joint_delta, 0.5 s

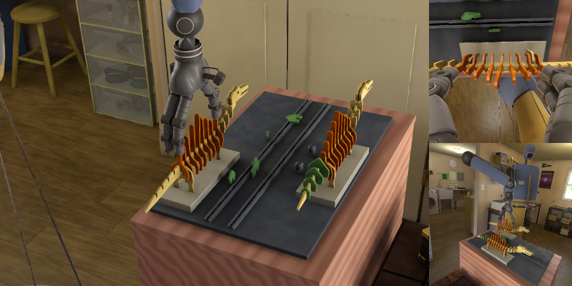R joints 105 49 -124 129 -66 -8 -55, 560 -269 148, 1 0 -100, -76 -66 -1, 144, tips 0 -85 176, 15 82 177, -15 81 178. Torso joints 840. Base. Camera 284 -1552 927, 20 82 -53, 96 -27 -5

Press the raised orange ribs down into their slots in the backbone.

R496499498497502501498482t500508503i500494502m500500499 B500500500
